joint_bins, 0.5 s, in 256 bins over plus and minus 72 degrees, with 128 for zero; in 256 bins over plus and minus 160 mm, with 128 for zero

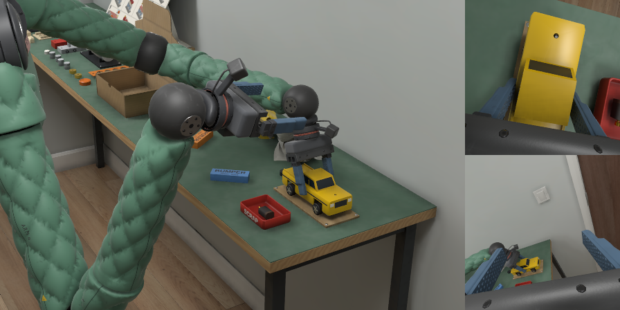R joints 8 16 45 144 -114 88 -3, 537 -465 442, 92 33 -20, 29 -93 -21, 110. L joints 58 23 -75 87 -113 68 -19, 806 -78 48, 8 -38 -92, -98 -20 0, 72. Torso joints 824. Base. Camera 71 -1605 935, 29 85 -43, 95 -32 0

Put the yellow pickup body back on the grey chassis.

128 128 128 128 128 128 128 255 127 128 128 127 128 127 127 154 128 128 128 128
